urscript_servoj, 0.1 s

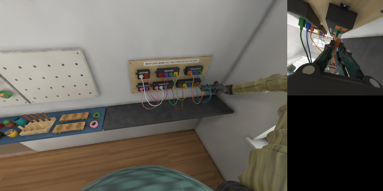R joints 123 56 1 68 45 -98 -43, 726 -604 919, 23 97 0, 1 0 -100, 12. Torso joints 545. Base. Camera 135 -17 1403, 76 -10 -65, -13 -99 0
servoj([2.1428, 0.9744, 0.0096, 1.1921, 0.7901, -1.7048, -0.7424])
rq_move(228)
set_torso([0.545])
set_base([0.000, 0.000, 0.0000])

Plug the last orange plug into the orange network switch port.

servoj([2.1376, 0.9658, 0.0141, 1.1880, 0.7925, -1.6979, -0.7400])
rq_move(239)
